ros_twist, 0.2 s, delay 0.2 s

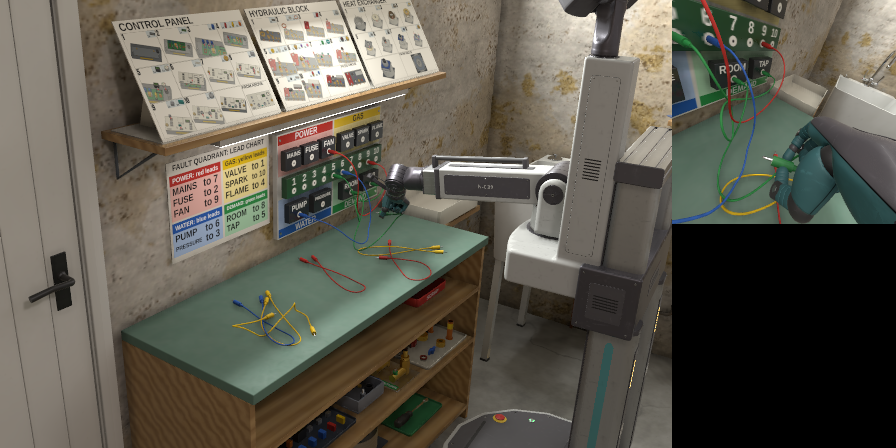R 642 -90 137, 34 3 -94, 9 -100 0, 0, tips 18 36 105, 19 58 104, 7 32 71, -8 29 64, -17 31 57. Base. Camera -427 1977 1027, 48 -79 -37, -85 -53 2

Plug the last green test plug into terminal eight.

twist: {linear: {x: 0.094, y: -0.198, z: 0.093}, angular: {x: 0.05, y: -0.06, z: -0.18}}
gripper: {position: 0.000}
thumb: {thumb_x: 0.000, thumb_y: 0.000, thumb_z: 0.000}
index: {index_x: 0.000, index_y: 0.000, index_z: 0.000}
middle: {middle_x: 0.000, middle_y: 0.000, middle_z: 0.000}
ring: {ring_x: 0.000, ring_y: 0.000, ring_z: 0.000}
little: {little_x: 0.000, little_y: 0.000, little_z: 0.000}
cmd_vel: {linear: {x: 0.000, y: 0.000}, angular: {z: 0.00}}
